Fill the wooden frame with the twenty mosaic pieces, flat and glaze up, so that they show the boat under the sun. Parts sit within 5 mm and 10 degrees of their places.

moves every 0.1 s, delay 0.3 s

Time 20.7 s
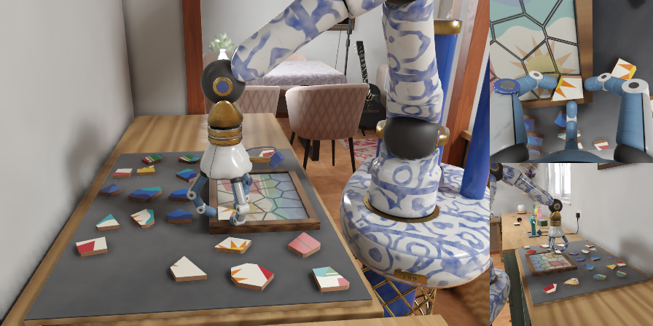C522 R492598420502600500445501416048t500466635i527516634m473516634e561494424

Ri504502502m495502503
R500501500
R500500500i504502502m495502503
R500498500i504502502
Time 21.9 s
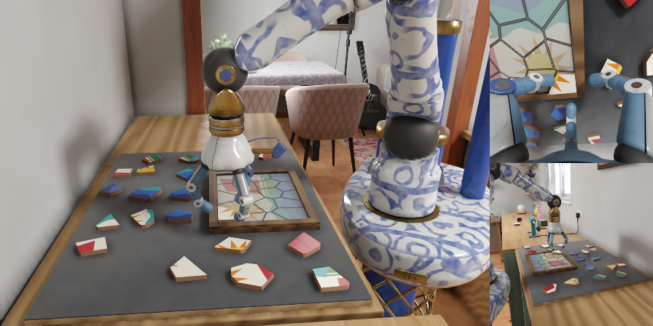C522 R493592414502600500452501412057t500464638i532518638m468518638e564493425

R514504446499480500500
R512507452499482500500e503509480
R510509460499485500500
R507510472499490501500
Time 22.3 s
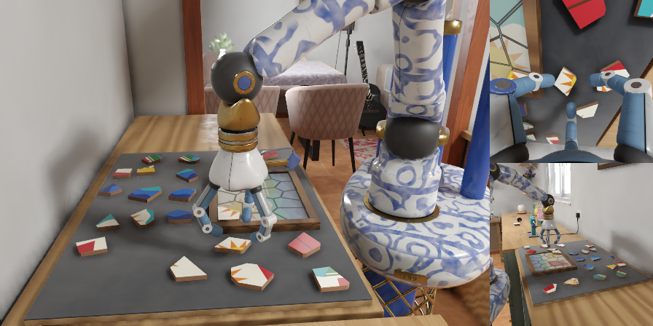C522 R499593392502600501478501402056t500464637i531518638m469518637e565495419

R504508485499495501500
R502505494499498500500
R501502498
hold
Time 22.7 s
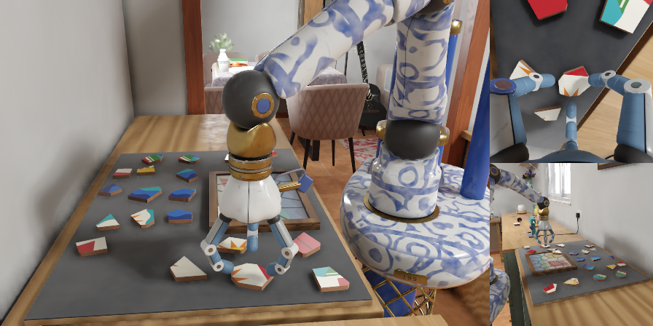C522 R502597380501600500494500400056t500464637i531518638m469518637e566498413

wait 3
R500501501
R500503501500499500500
R500504500
R500504500
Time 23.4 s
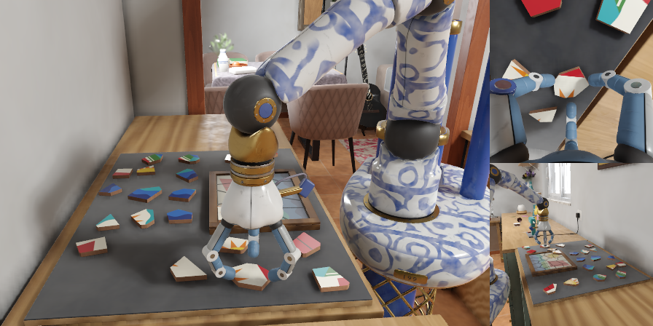C522 R502597379501600500494500400056t500464637i531518638m469518637e566498413

R500504500
R500505500
R500505500
R500504500
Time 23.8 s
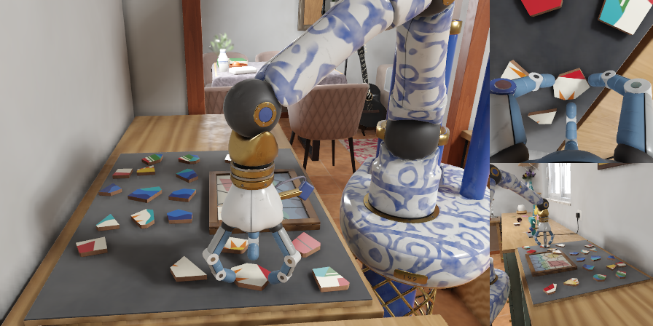C522 R502599379501600500495500400056t500464637i531518638m469518637e565498413

R500503501
hold
R500500500
hold
